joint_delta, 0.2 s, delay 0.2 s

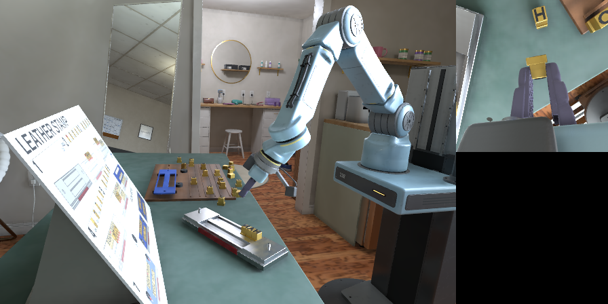R joints -18 48 8 103 -86 37 111, 624 151 55, 45 -27 -85, -50 -87 1, 15. Torso joints 525. Base. Camera 843 826 312, -24 -95 -21, -97 24 4

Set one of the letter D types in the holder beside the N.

R686545701371800648076485 B500500500
